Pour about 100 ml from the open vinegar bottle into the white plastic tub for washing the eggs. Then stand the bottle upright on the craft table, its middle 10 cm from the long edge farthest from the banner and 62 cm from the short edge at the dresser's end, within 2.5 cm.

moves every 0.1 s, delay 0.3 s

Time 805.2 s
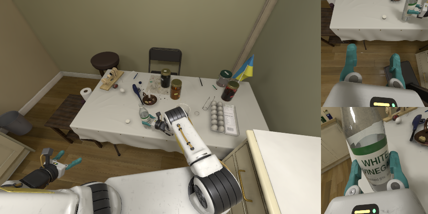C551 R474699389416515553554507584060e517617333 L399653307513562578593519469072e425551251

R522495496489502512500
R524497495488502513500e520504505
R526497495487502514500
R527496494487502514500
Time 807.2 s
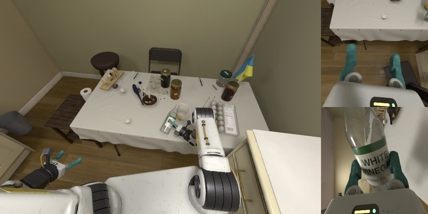C551 R516697382424498565517596524060e547621336 L399653307513562578593519469072e425551251

R502498499499500501500
hold
hold
hold
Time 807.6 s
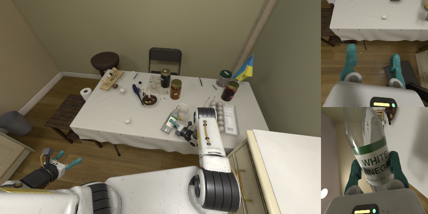C551 R517697382425498566514597518060e548620336 L399653307513562578593519469072e425551251

hold
hold
hold
hold
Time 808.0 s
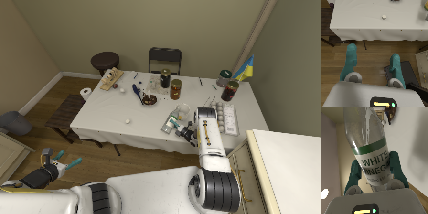C551 R518697382425499567514597518060e548620336 L399653307513562578593519469072e425551251

hold
hold
hold
hold
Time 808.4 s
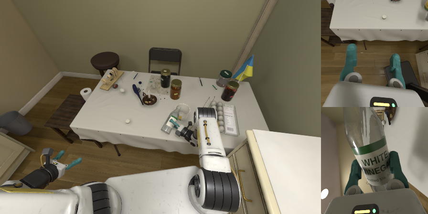C551 R518697382425499567514597518060e548620336 L399653307513562578593519469072e425551251

hold
hold
hold
hold
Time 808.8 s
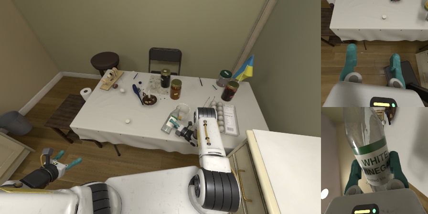C551 R518697382425499567514597518060e548620336 L399653307513562578593519469072e425551251

hold
hold
hold
hold
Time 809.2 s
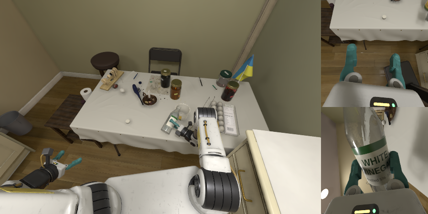C551 R518697382425499567514597518060e548620336 L399653307513562578593519469072e425551251

hold
hold
R501498499499500501500
R502497498498500502500
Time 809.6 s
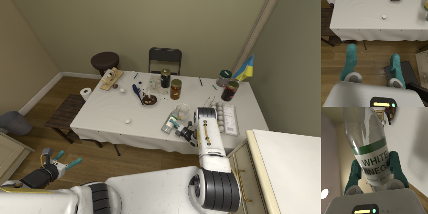C551 R518697382425499567514597518060e548620336 L399653307513562578593519469072e425551251

R503495497496500503500
R504494497496500503500
R505494496496500503500
R505495496495500503500
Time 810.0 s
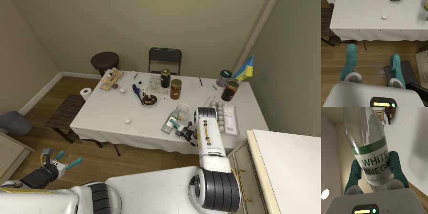C551 R518697381425499567512598515060e549619336 L399653307513562578593519469072e425551251

R505495497496500503500
R504496498497500503500
R504497498
R503497498499500501500
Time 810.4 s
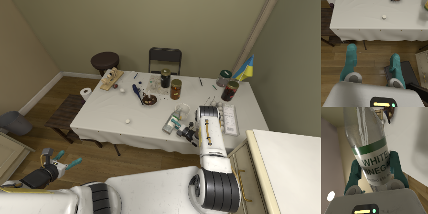C551 R520695380426501567508599508060e550617336 L399653307513562578593519469072e425551251

hold
R500498499499500501500
R500498499
hold
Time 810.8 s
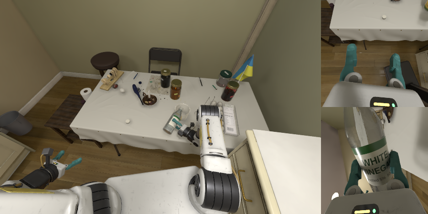C551 R521694380426501567506600506060e551616336 L399653307513562578593519469072e425551251

R500497499499500501500
hold
hold
R501497499500500501500
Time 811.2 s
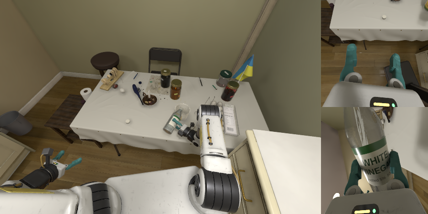C551 R521694380426501567505600504060e551616336 L399653307513562578593519469072e425551251

R501497499499500501500
R500497499499500501500
R500497500499500501500
R500497500499500501500
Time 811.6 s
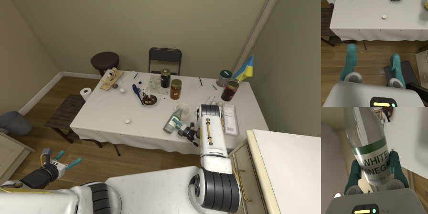C551 R521694379426501567504600503060e551615336 L399653307513562578593519469072e425551251

hold
R501498499499500501500
R501497499
R500497499499500501500
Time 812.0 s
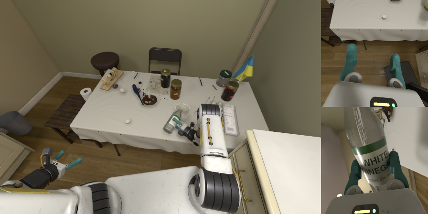C551 R521693380426502567503600501060e551614336 L399653307513562578593519469072e425551251

hold
R500498499499500501500
hold
R501498499
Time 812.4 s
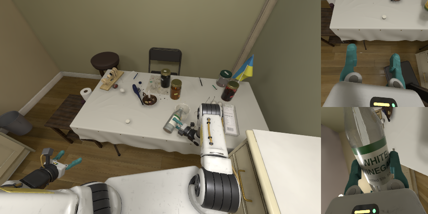C551 R521693380425502567502600499060e551614336 L399653307513562578593519469072e425551251

hold
R501498499500500501500
R500497499499500501500
hold
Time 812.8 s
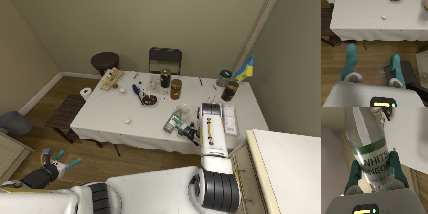C551 R521693380425502567502600498060e551613336 L399653307513562578593519469072e425551251

R500498499501500499500
R501498500504500498500
R501498500507500496500
R500499499509500495500
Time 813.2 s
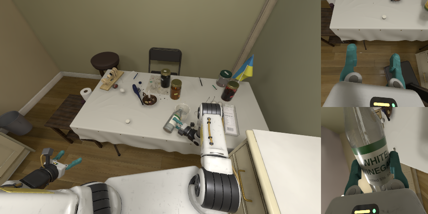C551 R521692380425503567501600497060e551613336 L399653307513562578593519469072e425551251

R500499499510500494500
R500498499510500494500
R500498499508500495500
R501498499505500497500
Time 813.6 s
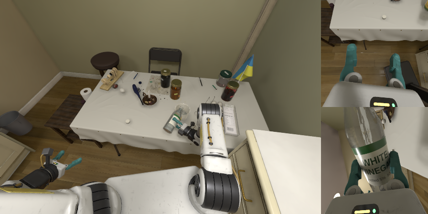C551 R521692380426500567507599508060e550614337 L399653307513562578593519469072e425551251

hold
R500499499501500500500
hold
hold
